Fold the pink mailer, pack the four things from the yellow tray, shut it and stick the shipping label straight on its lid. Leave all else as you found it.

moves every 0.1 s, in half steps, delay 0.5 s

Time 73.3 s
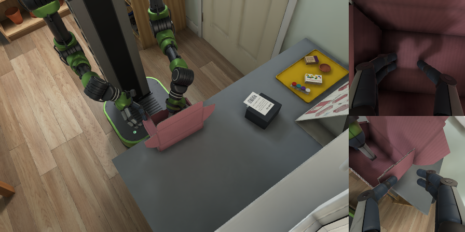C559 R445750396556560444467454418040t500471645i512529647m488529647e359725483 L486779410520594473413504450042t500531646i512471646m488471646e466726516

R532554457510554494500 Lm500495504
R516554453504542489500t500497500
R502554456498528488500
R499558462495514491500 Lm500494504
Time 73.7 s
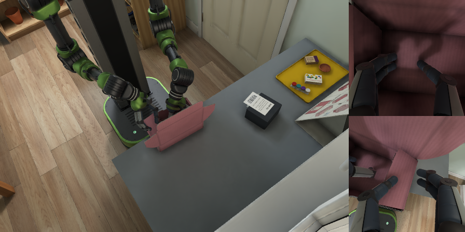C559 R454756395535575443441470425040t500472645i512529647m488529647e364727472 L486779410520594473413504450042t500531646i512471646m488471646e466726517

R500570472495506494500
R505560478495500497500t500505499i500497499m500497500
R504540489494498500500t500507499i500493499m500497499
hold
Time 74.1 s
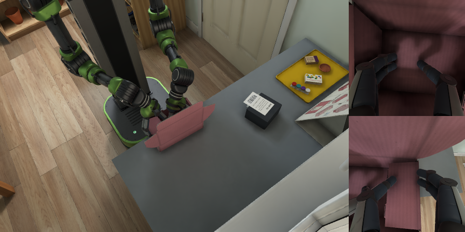C559 R460764388518578440418479447044t500468646i512529647m488530646e370727467 L487779411520594473413504450042t500531646i512471646m488471646e466726517

Rt500505499i500492499m500497499
Rt500504499i500492499m500496500
R502504499500500500500
Rt500502500i500493499m500499500 Lm500493503
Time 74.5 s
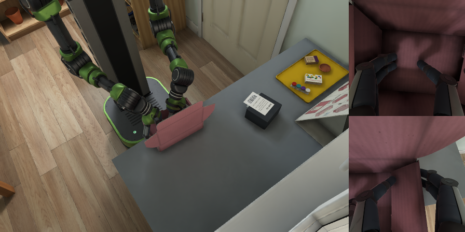C559 R460773383518576438415480451043t500470645i512530646m488529647e370727466 L487779410520594473413504450042t500531646i512471646m488471647e466726517

Rt500500501i500495499
Rt500499501m500501500
Rt500501500i500492499m500499500
R500504497t500510497i500487497m500493498
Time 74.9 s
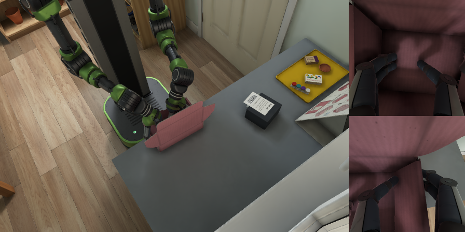C559 R460775383518575437415479451037t500474644i512528646m488526646e370727466 L486779410520594473413504450042t500531646i512471646m488471647e466726517

R499508496500500503500
R498512494t500512497i500485496m500491498
R496514493498500504500i500484496m500491498
R498514491t500508498i500483496m500491498
R498514491498500504500t500508498i500483496m500490498
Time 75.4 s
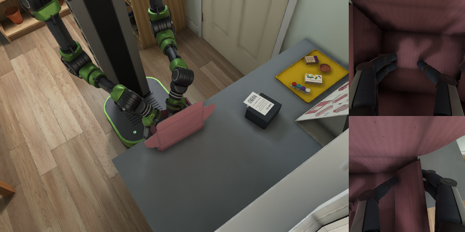C559 R460775383518575436415480451037t500474645i512528647m488526646e370727467 L486779410520594473413504450042t500531646i512471646m488470646e466726516

R498516491t500509498i500484496
R497516490t500510497i500483495m500491498
Rt500511497
R498516491t500512496i500482494m500491497
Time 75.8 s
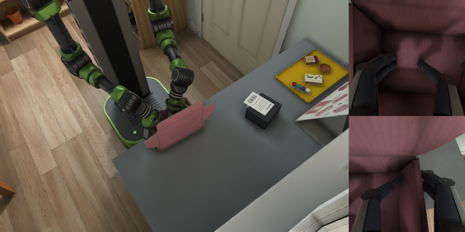C559 R459776382517575436415478452022t500482643i512522645m488520645e370727466 L486779410520594473413504450043t500531646i512471646m488470646e466726516

hold
Rt500515494i500484495m500490497
R497514490506498492500
R494512490512498480500t500516494i500482494m500489496
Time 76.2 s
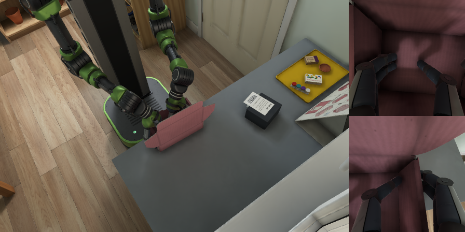C559 R459777382517574435415477452020t500482643i512521646m488518645e370727466 L486779411520594472413503451042t500531646i512471646m488471646e466726516

R491510489516498469500
R490508488516500466500t500517493i500482494m500488496 Lm500493504
R491508489512500474500
Rt500519492m500488496
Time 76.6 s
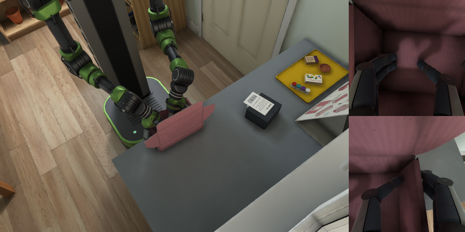C559 R459777382517574435415478452019t500483642i512521646m488518644e370727466 L487779411519594472413503451042t500531646i512471646m488471646e466726516

Rt500520491
Rt500521491i500486495m500488496 Lm500492503
R502504496t500520491i500485495m500487496
Ri500485495m500486495
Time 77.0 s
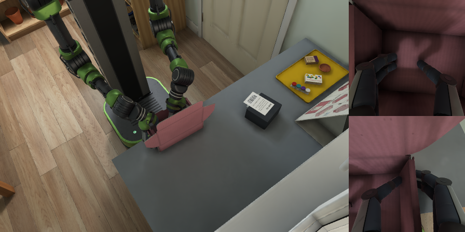C559 R458777381528575441414493450017t500483642i512518645m488517644e369727468 L487779411519594472413503451042t500531646i512471646m488471646e466726516

Rt500517492i500484495m500485495 Lm500493504
Rt500518491i500483494 Lm500493504
R503506497495500497500t500515493i500486495m500487496
R503512497488500495500t500512495i500489496m500491497
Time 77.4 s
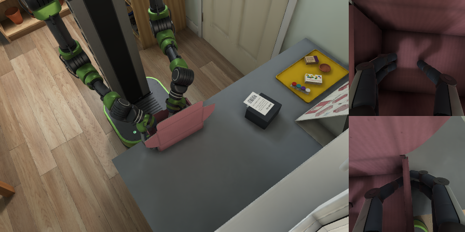C559 R457778380533575443413500451004t500491640i512512643m488512643e368727469 L486779410519594473413504450042t500531646i512471646m488471646e466726517

R503520497479498491500t500509497i500492498m500493498
R503528497475498492500t500507497i500493498m500494498
R503534497476498494500t500506498i500494498m500495499
R503532497479498497500t500505499i500494498m500496499
R502534499483498499500t500504499i500493498m500497499
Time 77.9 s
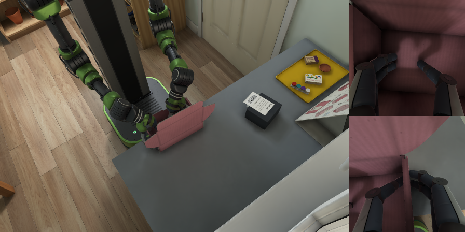C559 R457777380533574441413500451004t500491641i512511644m488511643e368727469 L486779410520594473413504450042t500531646i512471646m488471646e466726516

R502532499t500505499m500496499
Ri500493498
R504532499488498495500 Lm500492503
hold
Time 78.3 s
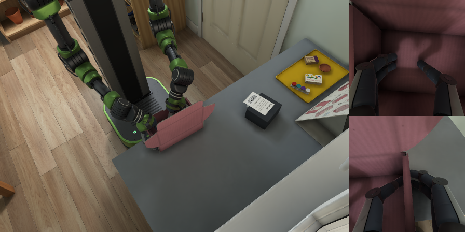C559 R457779380536566434413498451005t500490641i512512645m488512644e366727471 L486779410520594472413504451042t500531646i512471646m488471647e466726516

Rt500506498
Rm500498500
R506530500t500507497i500493498m500497499 L503522503
R503518500493498495500t500508497i500492498m500496499 L501510502
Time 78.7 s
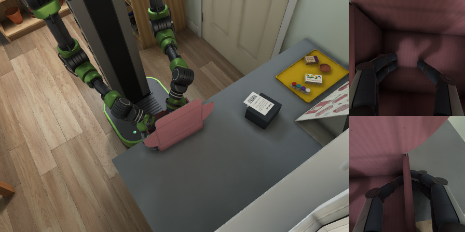C559 R457779380534566433413495451005t500489643i512511645m488511644e366727471 L487779411520594472413503451042t500531646i512471646m488471647e466726516

R504506499499498498500t500509497m500495499 L501496502
R512502495497498500500 L508492501501498504500
R522502492i500491497 L520488499m500492502
R539502488493496498500t500509497m500494498 L536490493498496501500
R555502485496494498500i500490496 L549492490498496501500m500500498
R567502483496494498500 L561496488498494501500m500503498
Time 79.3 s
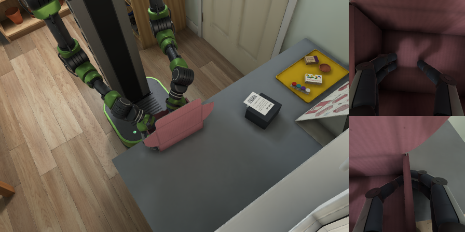C559 R457779380534566433413495451005t500489643i512511645m488511644e366727471 L486778411519594472413503451042t500531646i512471646m488471647e466726516

R574502480496494498500 L567498486500494500500m500503497
R571502482496494498500 L565504487500494500500m500502498
R562502484496494498500 L556508489500494500500m500501499
R547504487 L542514494
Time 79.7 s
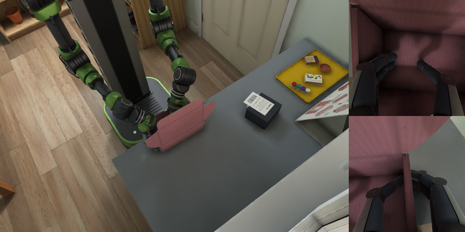C559 R460779379534567434413495450005t500490643i512511646m488511645e368727469 L489777410518595473413502450045t500531646i512471646m488465650e467727516

R532504491497496500500 L527520495
L514524498
L506524500m500499500
L501524502
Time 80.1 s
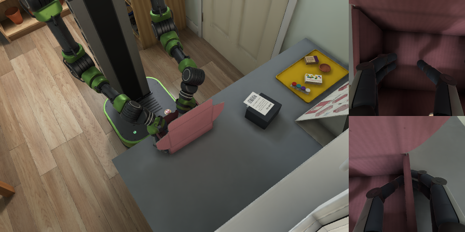C559 R471779376536567435415495448005t500489643i512511646m488511645e374727462 L499777408519595473415502447043t500531646i512471646m488470647e470726511

L501524502m500500501
hold
Lm500500502
hold
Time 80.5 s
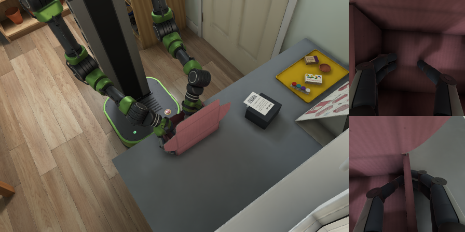C559 R477779374537567436416494446005t500490643i512511646m488511645e379726458 L504779407519595474416502446042t500531646i512471646m488471646e471725509

hold
R503496500504498499500t500505498i500495498m500496499
R503486503511496501500t500499500i500499500m500499500 Lm500500503
R500462506519498507500t500498500i500501500m500501500
R495434512528498515500t500497500i500502500m500502500
R485412523536500524500t500496500i500503499m500503499 Lm500500503
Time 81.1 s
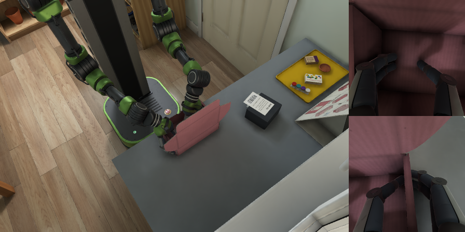C559 R477779374537567436416494446005t500490643i512511646m488511645e379726458 L504779406520594474416503445042t500530646i512471646m488471645e472725508

R474404532544502531500t500491501i500508500m500508500 Lt500499499
R470414536544504534500t500486502i500516500m500516501 Lm500499503
R470434533538504530500t500487501i500513500m500513501
R478460524526502522500t500491501i500507500 Lm500498504
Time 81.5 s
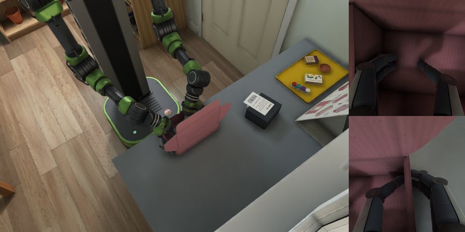C559 R477776375537572441417497444009t500488643i512514647m488513646e380726457 L504779407521595475417503445042t500531646i512471646m488471645e472725508

Lt500500501
R495492504 Lm500497504
Rt500499500
Lm500496504
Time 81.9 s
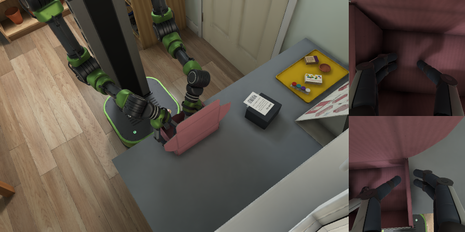C559 R473763380524588459417497444031t500477645i512525646m488524646e383725453 L505779407521595475417504445041t500530645i512471646m488472646e472725508

Rt500499500
Li500499500m500495504
hold
R503502497 Lm500494504
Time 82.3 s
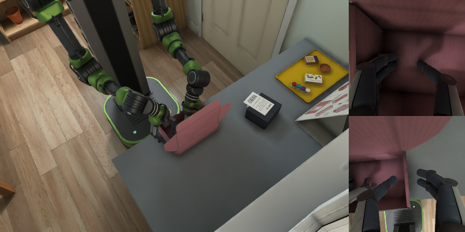C559 R471759382517593466417495444041t500471645i512529646m488529646e386725450 L505779407521595475417504445041t500530646i512471646m488473646e472725508

hold
hold
Lm500493504
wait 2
R471496493511504501500 Lm500492504
R440490485526508499500 Li500499501
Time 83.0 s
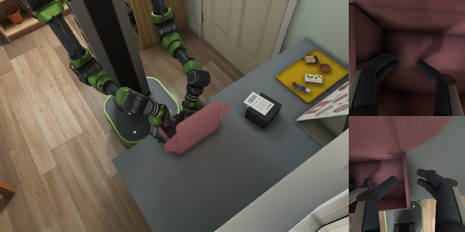C559 R471759382517593467417495444042t500470645i512529646m488529646e387724450 L505779407521595475417504445041t500530646i512471646m488472646e472725508

R409482466545516494500
R397476445558520482500 Lm500491504
R411472418564524470500 Li500501500
R435470401562526461500 Li500501499
R477470389555520467500 Lm500490504
R516476385550512476500
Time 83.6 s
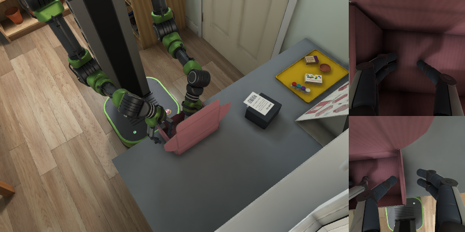C559 R465758381517595473416500446042t500470645i512529646m488529646e386724450 L505779407521595475417504445042t500530646i512470647m488472646e472725508

R552482394542502488500 L501524502
R573490416537498495500
R581496456526500494500 Lm500490504
R577502498519506489500
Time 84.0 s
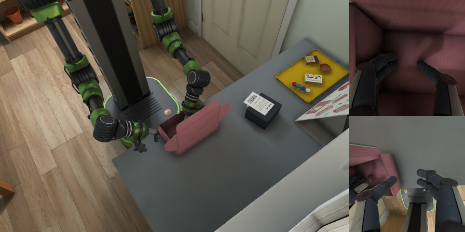C559 R452754369531595503412530462042t500470645i512529646m488529646e384722440 L504779407521595475417504445041t500530646i512471647m488472646e472725508

R542506538514512483500
R503508563512518480500
R474510581512520477500 Lm500489504
R471508593511520475500
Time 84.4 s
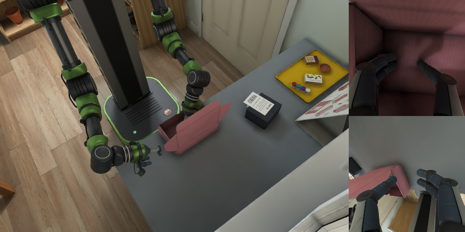C559 R460751353538589525415544473042t500470645i512529646m488529646e390711417 L504779407521595475417504445042t500530646i512471646m488472646e472725508

R493508600507520474500
R518508602498520473500
R551508593493520472500 Lm500489505
R577508576488522473500t500498501
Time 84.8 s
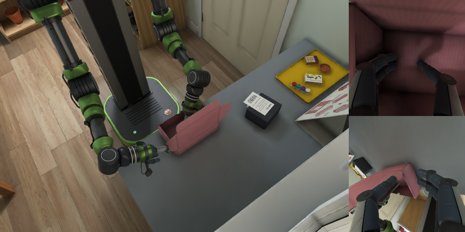C559 R466751359548583529417554483042t500470645i512529646m488529646e392710417 L504779407521595475417504445041t500530646i512471646m488472646e472725508

R594506547484524474500t500497501
R601508517479524475500 Lm500488504
R588508489479518478500t500496501
R568508475483512483500
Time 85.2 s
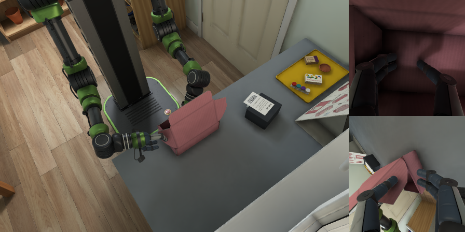C559 R465752373562574525425565494040t500472645i512529646m488529646e384721435 L504779407521595475417504445042t500530646i512471646m488471646e472725508

R542506475t500496501
hold
hold
Lm500487503
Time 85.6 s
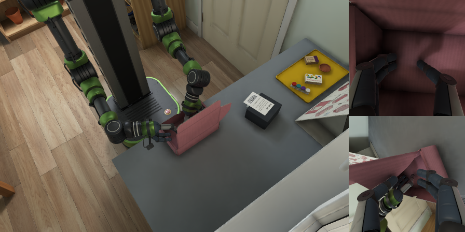C559 R479753380574566510434575496041t500472645i512529646m488529646e381725448 L504779407521595475417504445041t500530646i512471646m488472647e472725508

R504500499
Lm500486503
R486502502t500489499i500509500m500508500
R451508504t500478499i500517500m500517500
